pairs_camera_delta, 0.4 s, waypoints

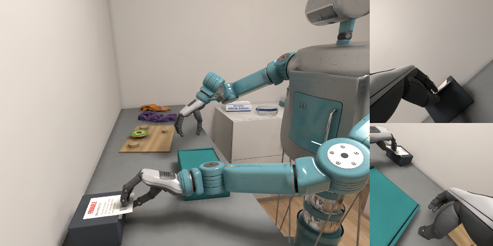R 20 39 863, 4 97 26, -99 7 -11, 50, tips 16 14 125, 21 79 126, 4 79 126. L -140 201 545, -72 69 10, 68 65 33, 5, tips 15 -36 125, 21 -56 126, 4 -56 126. Base. Camera 443, -3 -95 -32

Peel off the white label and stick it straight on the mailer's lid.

R: position x=+0 y=+0 z=+0 grip=+1 thumb thumb_x=+0 thumb_y=+0 thumb_z=+0 index index_x=+0 index_y=+0 index_z=+0 middle middle_x=+0 middle_y=+0 middle_z=+0 | L: position x=-1 y=-9 z=-3 rotation rx=+0.1 ry=+0.0 rz=-0.2 grip=-5 thumb thumb_x=+0 thumb_y=-7 thumb_z=-3 index index_x=-1 index_y=+6 index_z=-2 middle middle_x=+0 middle_y=+2 middle_z=-2 | base forward=+0 left=+0 turn_left=+0.0
